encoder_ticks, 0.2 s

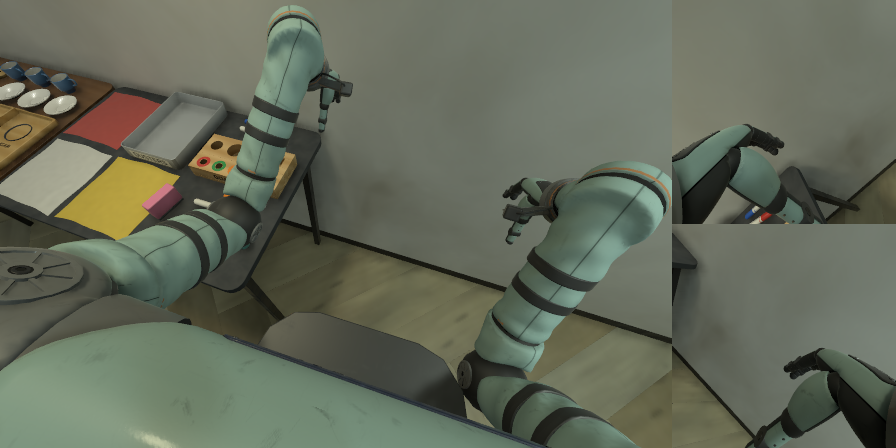R joints 21 -7 5 130 47 -143 52, 422 -206 231, 0 1 -100, 100 0 0, 81, tips 13 -10 103, 18 89 104, 3 90 105. L joints 43 11 -1 101 54 -131 61, 549 180 277, 0 1 -100, -100 0 0, 81, tips 13 10 103, 18 -89 104, 3 -90 105. Torso joints 340. Base. Head 17 57. Camera 79 12 654, 48 16 -86, 29 -96 -2
2291,1966,2101,3530,2586,421,2637,81,13,-10,103,18,89,104,3,90,105,2538,2169,2036,3202,2665,563,2747,81,13,10,103,18,-89,104,3,-90,105,340,0,0,2048,2243,2701

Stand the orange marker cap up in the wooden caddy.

2293,1959,2085,3530,2572,417,2645,81,13,-10,103,18,89,104,3,90,105,2531,2177,2046,3206,2673,568,2738,81,13,10,103,18,-89,104,3,-90,105,340,0,34,2047,2244,2701
